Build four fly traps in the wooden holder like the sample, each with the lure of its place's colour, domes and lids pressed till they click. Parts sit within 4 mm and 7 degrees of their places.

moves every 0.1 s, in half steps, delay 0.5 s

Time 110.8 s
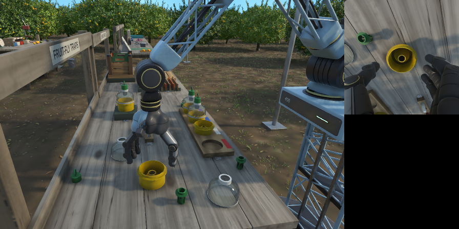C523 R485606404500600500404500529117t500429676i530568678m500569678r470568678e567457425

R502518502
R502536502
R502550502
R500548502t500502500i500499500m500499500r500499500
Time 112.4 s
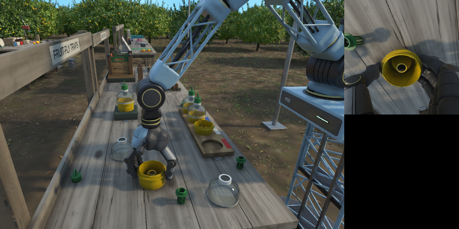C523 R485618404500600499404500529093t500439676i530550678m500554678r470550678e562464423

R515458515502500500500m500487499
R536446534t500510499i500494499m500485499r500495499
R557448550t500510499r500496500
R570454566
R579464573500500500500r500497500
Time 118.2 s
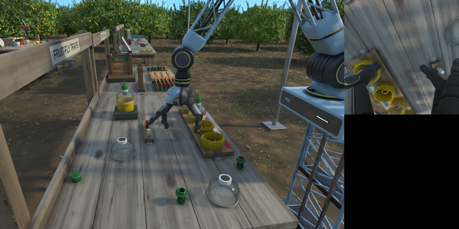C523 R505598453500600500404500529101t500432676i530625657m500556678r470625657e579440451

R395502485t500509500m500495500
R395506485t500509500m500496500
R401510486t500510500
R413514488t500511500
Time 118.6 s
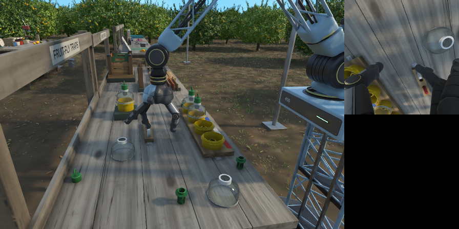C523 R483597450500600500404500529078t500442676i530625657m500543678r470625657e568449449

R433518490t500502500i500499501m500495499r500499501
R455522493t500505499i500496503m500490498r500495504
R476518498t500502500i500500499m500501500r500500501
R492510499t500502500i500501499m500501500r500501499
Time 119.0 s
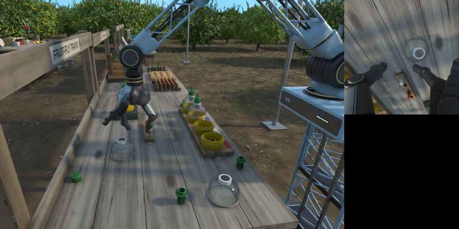C523 R462598446501600500404501529063t500452676i530625657m500538678r470625657e556463448

R500502500t500503500m500505501
hold
R500500500500500500500
hold
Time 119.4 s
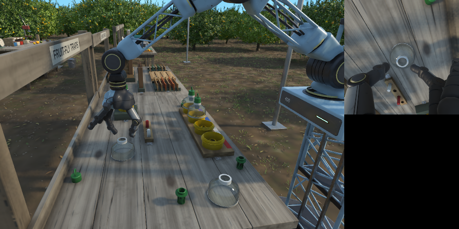C523 R451601444500600500404500529050t500458676i530622659m500531677r470622659e550472447

hold
R504518500
R506534500t500502500m500498500
R504538500t500505500m500495500
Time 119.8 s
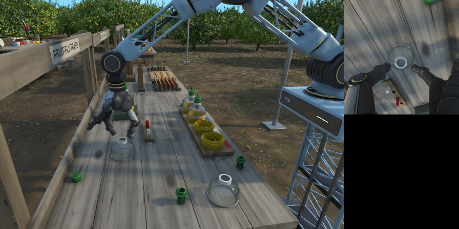C523 R451602444500600500404500529052t500460676i530625657m500536678r470624657e550472447

R500526500t500508500m500491500
R500512500t500511500m500489500
R500506500t500512500m500490500
Rt500505500m500495500
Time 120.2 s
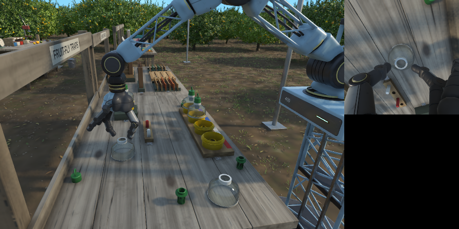C523 R451606444500600500404500529052t500461676i530625657m500536678r470624657e549474447

Rt500501499m500496498r500500501
Rt500505498i500494505m500488496r500495504
Rt500510496i500493506m500482493r500493506
R500496500t500511496i500493506m500482494r500493506
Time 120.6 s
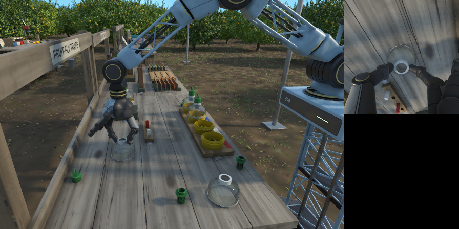C523 R451609444500600500404500529034t500469676i530625657m500527678r470624657e548476447

R500478500t500512496i500492506m500482494r500492506
R506456504t500511497i500492506r500492506
R533446516i500492506r500492506
R560448532i500492505r500492505
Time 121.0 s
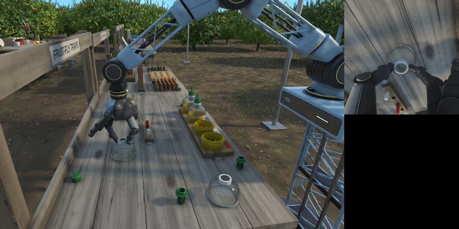C523 R451609444500600500404500529033t500470676i530621660m500526678r470621660e548476447

R583456545i500492505r500492505
R591464548i500493504r500492505
R595472548i500492504r500492505
R595474550r500493504
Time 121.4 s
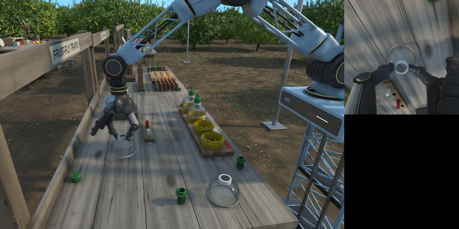C523 R454602445500600500404500529032t500470675i530612667m500526678r470612667e551470448

R597476552i500494503
R597478552i500495502
R597482552500500500500
R597484552
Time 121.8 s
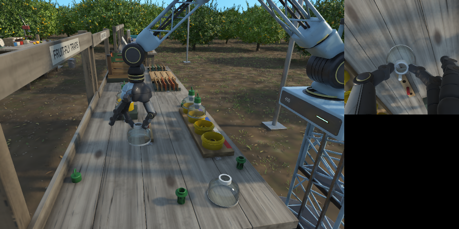C523 R472595455499600500404499529032t500470675i530603673m500526678r470603673e563454452

R597484550
R597486550
R597488552
R598490554
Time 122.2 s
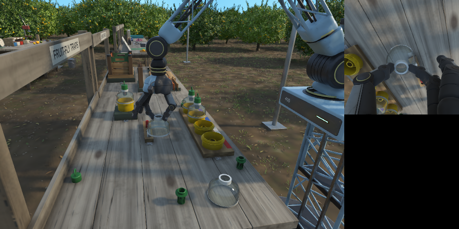C523 R492590466498600500404499529032t500470675i530596676m500526678r470598675e576441458

R597494552
R595498550
R587502547
R577508539502500500500
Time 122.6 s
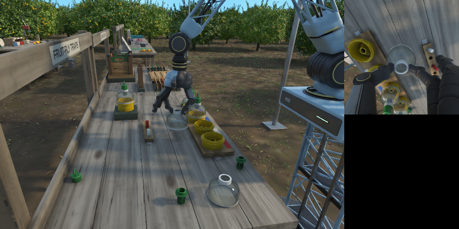C523 R512588477498600500404498529032t500470675i530595676m500526678r470598675e589432463

R554514529
R533518518
R514512507
R504506502
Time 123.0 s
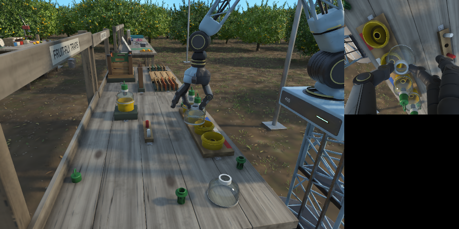C523 R532587488498600500404498529032t500470675i530595676m500526678r470598675e601426468

hold
hold
R500508500502500498500
R500516498
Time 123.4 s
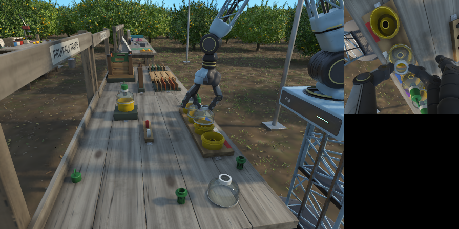C523 R540590492498600500404498529032t500470675i530595676m500526678r470598675e603425470

R500520498
R500520498
R502520500
R500522500
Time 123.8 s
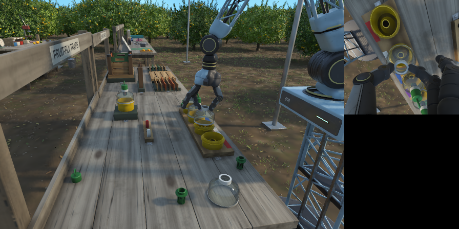C523 R540591492498600501404498529032t500470675i530595676m500526678r470598675e602425470

R500522500
R502526500
hold
Rt500508498i500501500m500488498
